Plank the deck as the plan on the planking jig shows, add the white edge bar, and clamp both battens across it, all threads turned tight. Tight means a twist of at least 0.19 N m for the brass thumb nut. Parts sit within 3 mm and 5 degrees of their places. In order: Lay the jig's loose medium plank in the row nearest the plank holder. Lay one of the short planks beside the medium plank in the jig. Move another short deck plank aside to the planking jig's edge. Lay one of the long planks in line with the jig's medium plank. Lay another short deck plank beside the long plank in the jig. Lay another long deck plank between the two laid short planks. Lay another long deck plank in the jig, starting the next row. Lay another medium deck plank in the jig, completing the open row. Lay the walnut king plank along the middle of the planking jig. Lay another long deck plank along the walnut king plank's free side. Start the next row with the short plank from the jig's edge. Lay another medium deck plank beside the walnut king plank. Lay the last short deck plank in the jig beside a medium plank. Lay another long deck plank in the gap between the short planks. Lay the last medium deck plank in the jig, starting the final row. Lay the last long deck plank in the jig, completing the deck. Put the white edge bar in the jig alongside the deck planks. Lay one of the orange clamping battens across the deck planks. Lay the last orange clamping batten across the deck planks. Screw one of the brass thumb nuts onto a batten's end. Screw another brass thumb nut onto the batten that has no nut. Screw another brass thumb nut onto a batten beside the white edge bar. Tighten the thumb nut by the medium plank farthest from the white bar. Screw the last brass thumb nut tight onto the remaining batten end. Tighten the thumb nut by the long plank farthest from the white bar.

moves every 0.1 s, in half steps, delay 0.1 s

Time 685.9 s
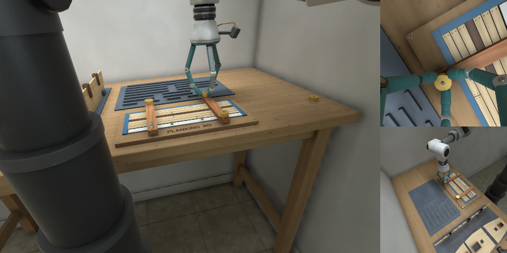C529 R508551397500600500421500439019t500483699i515503699m489510699e563485326

R488496496500580500500i477501493e491510495
R488496498500580502500m513482493e496502499
R490496501500578502500i476503493m513481492e498502500
R492496501500580500500t500519494i480497493m510481493e505494505
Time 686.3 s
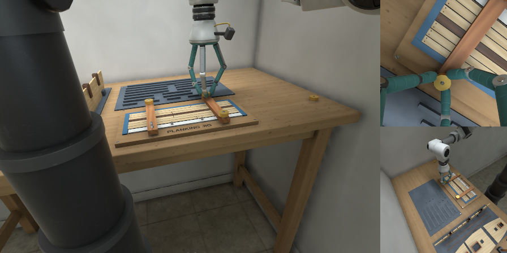C529 R508551397500600500402500482018t500481700i512508698m491509699e562486326

R494496501500580500500i482494493m507481493e498502500
R496498499498580500500i495487496m504481494
R495498493498566502500i505488500m508487495
R495500489498540502500t500520493i510488502m509493496
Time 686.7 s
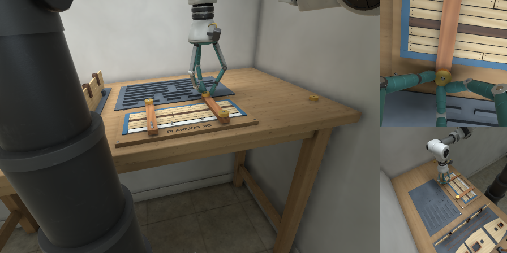C529 R508551399501600501404500528013t500482700i496509693m490495695e560487326

Ri510486502m506505500
R490500486t500519493i509483501m504506501
Ri507481500
hold
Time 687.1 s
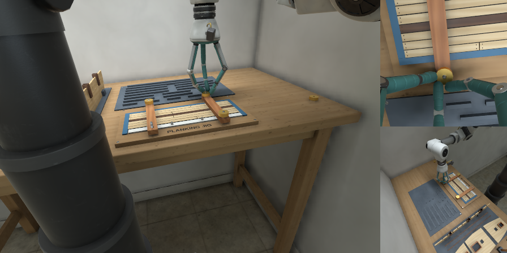C529 R508551399500600501408500540010t500483699i499510694m493496695e559488326

R490502483498500500500t500509497i501495500m502502500
R497502479t500501500i500501500m500499500
R499502480t500499500i501501500m499500500
Rt500499500i504500501m500500499
Rt500498500i506499501m502500499
